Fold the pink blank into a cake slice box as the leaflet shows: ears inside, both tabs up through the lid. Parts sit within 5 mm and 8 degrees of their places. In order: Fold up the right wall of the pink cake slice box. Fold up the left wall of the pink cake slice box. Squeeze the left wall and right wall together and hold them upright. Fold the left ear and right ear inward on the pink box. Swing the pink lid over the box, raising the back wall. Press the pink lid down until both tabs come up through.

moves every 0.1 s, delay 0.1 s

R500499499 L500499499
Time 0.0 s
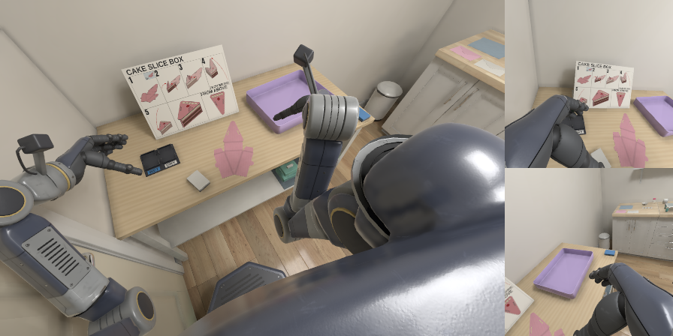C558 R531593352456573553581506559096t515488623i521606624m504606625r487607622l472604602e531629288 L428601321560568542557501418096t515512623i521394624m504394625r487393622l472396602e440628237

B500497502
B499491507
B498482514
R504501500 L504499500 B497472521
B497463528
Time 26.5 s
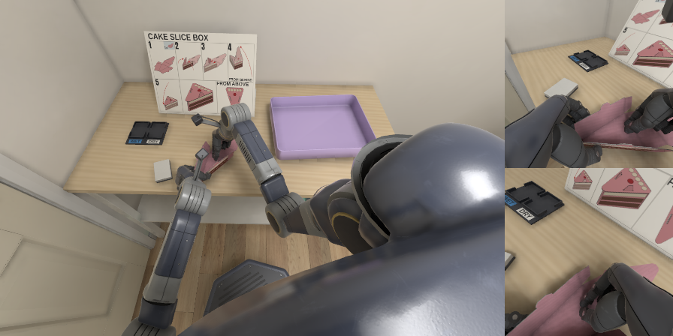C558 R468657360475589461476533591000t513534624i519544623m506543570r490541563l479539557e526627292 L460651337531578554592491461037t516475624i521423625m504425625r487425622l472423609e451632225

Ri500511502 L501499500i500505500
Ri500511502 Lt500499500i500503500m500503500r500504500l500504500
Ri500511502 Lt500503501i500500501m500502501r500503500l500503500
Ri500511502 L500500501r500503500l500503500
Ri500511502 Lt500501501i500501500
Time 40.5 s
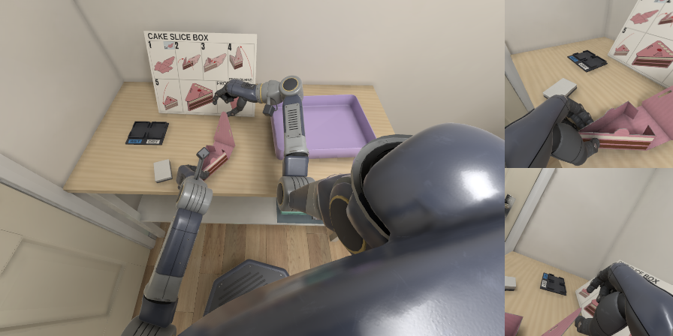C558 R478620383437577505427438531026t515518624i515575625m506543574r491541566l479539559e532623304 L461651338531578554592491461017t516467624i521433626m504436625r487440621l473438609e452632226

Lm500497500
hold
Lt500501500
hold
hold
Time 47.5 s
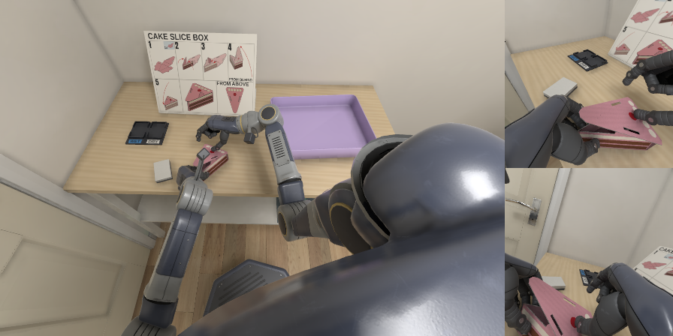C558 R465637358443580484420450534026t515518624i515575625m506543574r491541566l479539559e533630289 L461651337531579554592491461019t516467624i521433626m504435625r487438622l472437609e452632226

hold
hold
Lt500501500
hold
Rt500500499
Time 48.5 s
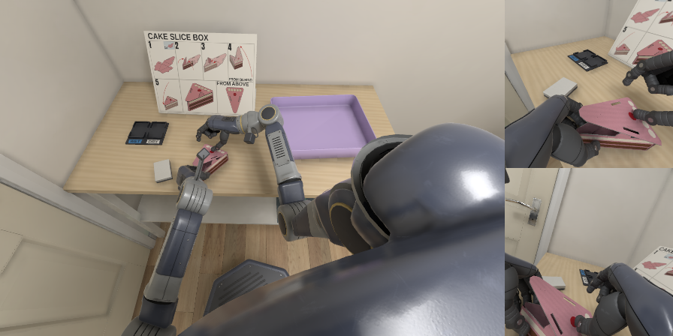C558 R465637358443580484420450534025t516519624i515575625m506543574r491541566l479539559e533630289 L461651337531579554592491461024t515470624i521430626m504432625r487435622l472434609e452632226

R502500502 Lt501499500
R501503501 Lt501499499
R500505500
R500504499
Li501501500
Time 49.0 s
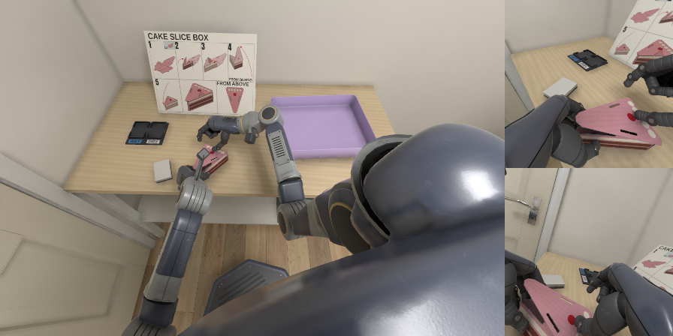C558 R465638359443580483420450534025t515519624i515575625m506543574r491541566l479539559e533629289 L461651337531579554592491461024t516470624i521429626m504432625r487435622l472434609e452632226

Lt500499500
hold
Li500501499
R500500499
hold
R500500499
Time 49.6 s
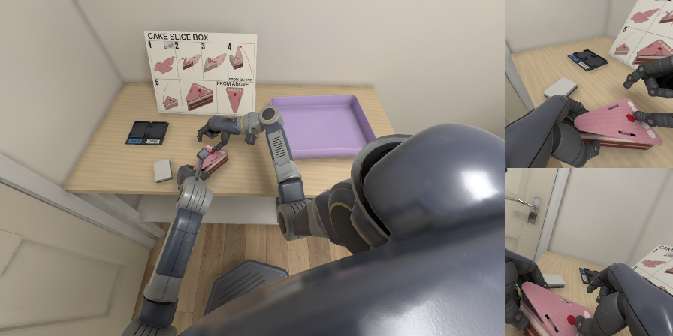C558 R465639359443580483420450534025t515519624i515575625m506543574r491541566l479539559e533629289 L461651337531579554592491461024t516470624i522430625m504432625r487435622l472434609e452632226

Lt499499500i499501500m500501500r500501500
hold
hold
R499501497t499499501 Lt500498500i500502500m500501500r500501500l500501500
R499502496
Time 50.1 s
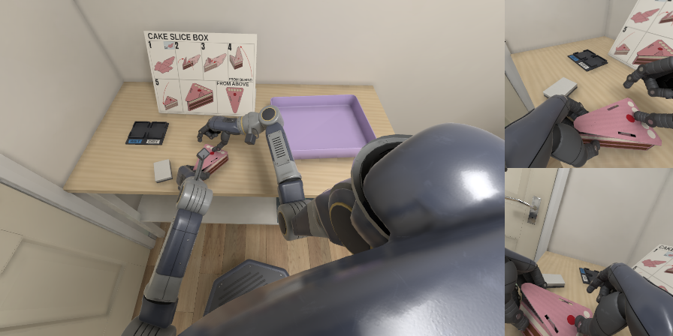C558 R465639359443580484420450534025t515519624i515575625m506543574r491541566l479539559e533629289 L461651337531579554592491461023t515469624i521430625m504433626r487436622l472434609e452632226

R499501496 Lm500502500r500501500
Rt500497500 Lt500496499i500503499m500503499r500501500
Lt501492498i500505499m500504499
L501499499t501490497i500506499
Rt501496500 Lt501489497i500506499m500504499r500501500l500501500
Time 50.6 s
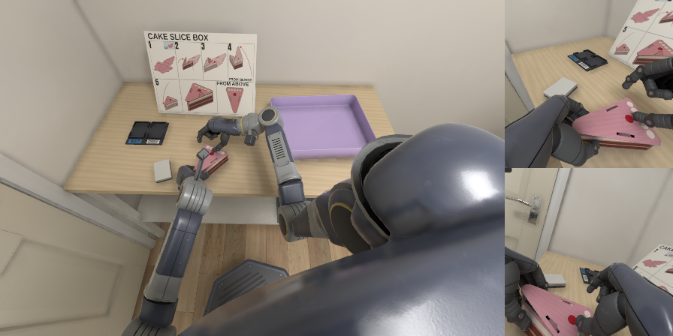C558 R465639358443580484420450534024t514520624i515575625m506543574r491541566l479539559e533630288 L461651337531579554592491461021t515468624i521431625m504434625r487437622l472435609e452632226

hold
Rt502496500 Li500505499m500505498r500502500l500501500
Lt502490497i500506499r500503499l500501500
Rt502496501
R499502497 Lt502492498i500504499m500504499
Rt502496501 Lt500497500i500501500m500501500r500501500
L499499499t500501500i500499500m500499500r500499500l500499500
R498502497 Lt500502500i500497500m500497500r500497500l500497500
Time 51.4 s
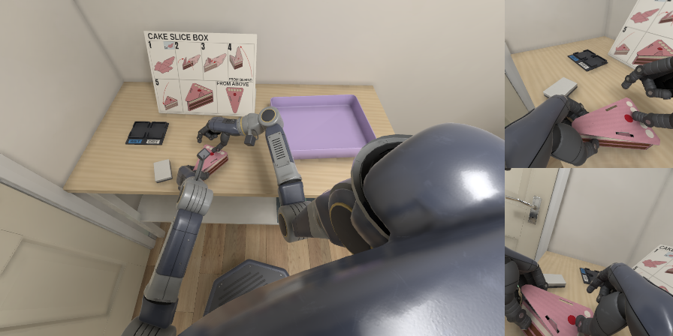C558 R465639358443580484420450534025t514520624i515575625m506543574r491541566l479539559e533630288 L461651337530579554592491461018t515467624i521433625m504435625r487438622l472436609e451632226

R498502496t502495501 Lr500497500
Rt501497500
L500500499i500501500l500499500
Li500503500
Li500503500
Lt500502500i500501500m500498500r500498500l500498500
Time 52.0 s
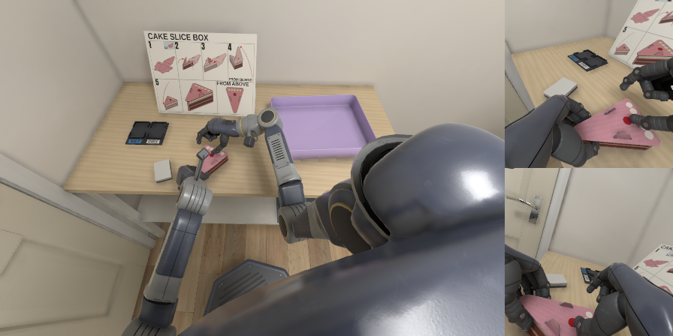C558 R464640357443580484420450534027t516518624i515575625m506543574r491541566l479539559e533630288 L461651337531579554592491461023t515470624i521432625m504431626r487434622l472433609e452632226

hold
Rt500498500
hold
R500499499
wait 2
Rt499499500
hold
R500500499
R500501499t499500501 Lt500503500i500499500r500496500l500496500
R500502499 Lt501504500
R500503499
Rt498500500 Lt500502500i500499500
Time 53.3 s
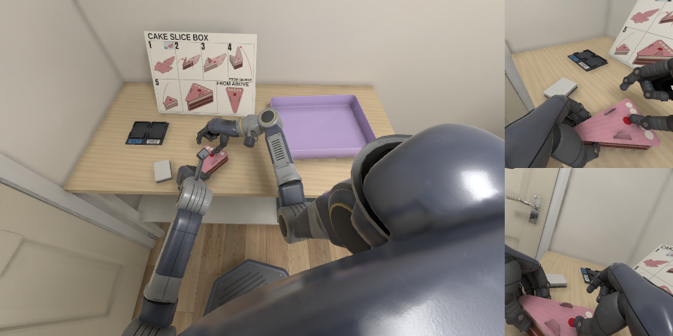C558 R464640357443580484420450534026t516518625i515575625m506543574r491541566l479539559e533630288 L461651337531579554592491461028t515473624i521431625m504430626r487430622l472428609e451632226

R499503499t498499500 Lt500502501r501500500
hold
Lt500501500
Rt497497500
hold
Lt500504500i500496500m500496500r500496500l500496500
R499499499t496496499 L497497494t500513500i500487500m500488500r500488500l501489500
R499495499t496492499i500503500 L494494487t500520500i500480500m500482500r500485500l501483499
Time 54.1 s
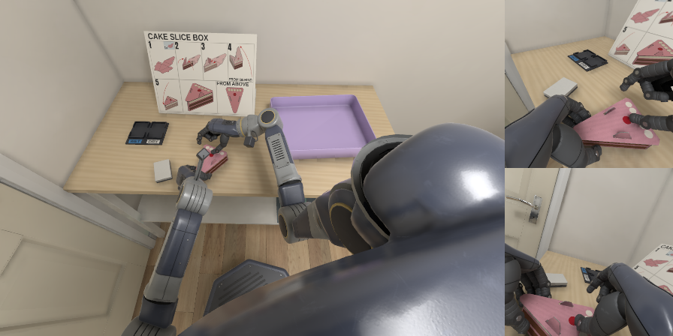C558 R464640357443580483420450534024t516520625i515575625m506543574r491541566l479539559e533630288 L461651337531579554592491461036t515478624i521428625m504427626r488427622l472425610e451632226

R500490499t497483499i500512500 L490489479m500484500r500485500
R501485498t500478500i500519500 L487483472
R504477496t502485500i500516500 L488476473
R507471495t502494500 L490473478l500499500
R511469494t502500500 L493478485
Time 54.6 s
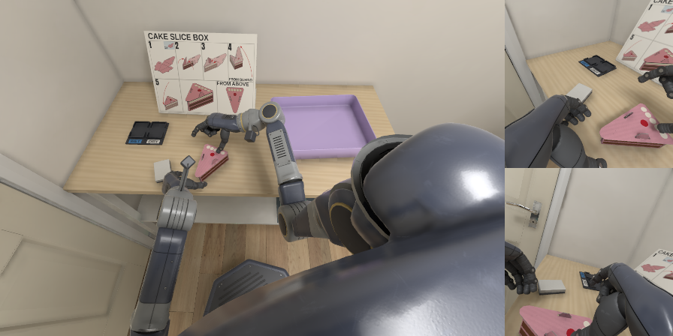C558 R466632357443580484420450534057t514497624i515594626m506543574r491541566l479539559e533630289 L455642325531578554592491461072t515497624i521410625m504409626r488410622l473410609e451633217

R514472493 L496485491l500498499
R511479494 L498492495
R507486495
R504493497 L500499499
Ll499497499
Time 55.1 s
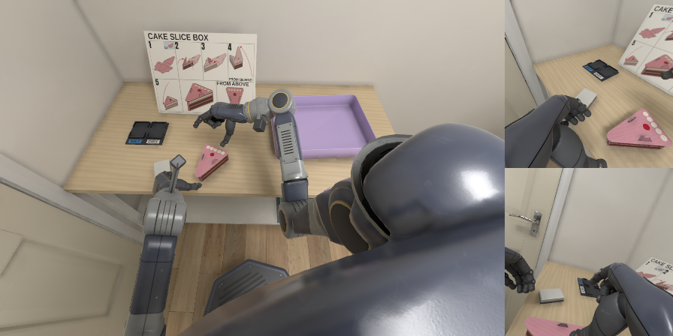C558 R471620354443580484420450534057t515498624i515595626m506543574r491541566l479539559e534629290 L453636322531579554592491461073t515497624i521410625m504409626r488409622l474411609e451633215

hold
hold
hold
hold
hold
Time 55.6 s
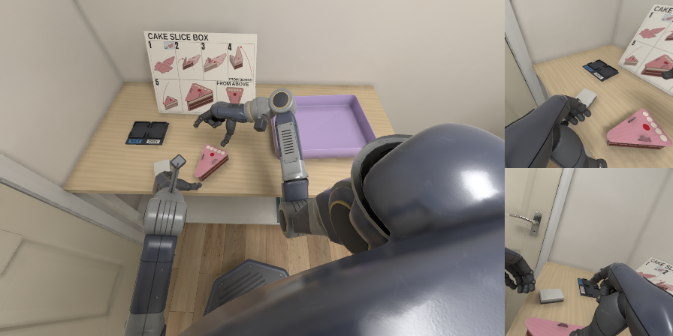C558 R471620354443580484420450534057t515498624i515595626m506543574r491541566l479539559e534629290 L453636322531579554592491461073t515497624i521410625m504409626r488409622l473409609e451633215

hold
R500499499
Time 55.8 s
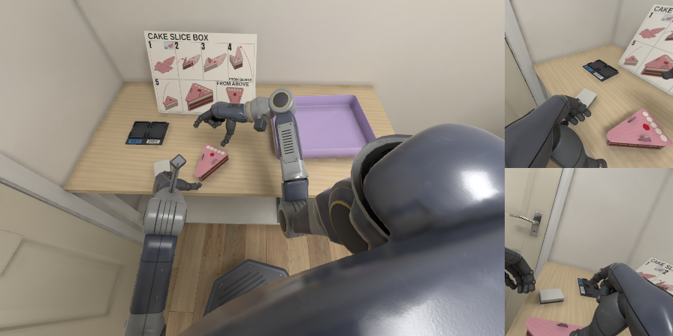C558 R471620354443580484420450534057t515498624i515595626m506543574r491541566l479539559e534629290 L453636322531579554592491461073t515497624i521410625m504409626r488409622l473409609e451633215

done
